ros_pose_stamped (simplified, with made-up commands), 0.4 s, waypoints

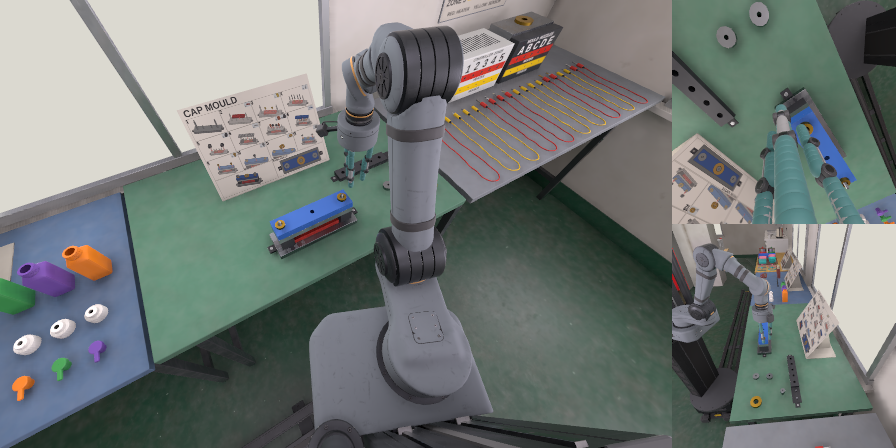R 549 33 153, -1 0 -100, -87 -50 0, 36. Base. Head -8 57. Camera 9 159 743, 54 -7 -84, -13 -99 0
pose: {position: {x: 0.5491, y: 0.0335, z: 0.1527}, orientation: {x: -0.866, y: 0.500, z: 0.003, w: 0.000}}
gripper: {position: 0.0358}
base: {forward: 0.0000, left: 0.0000, turn_left: 0.000}
head: {pan: -0.133, tilt: 0.992}

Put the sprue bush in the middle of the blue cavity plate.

pose: {position: {x: 0.6486, y: -0.0930, z: 0.1131}, orientation: {x: -0.866, y: 0.499, z: -0.008, w: 0.001}}
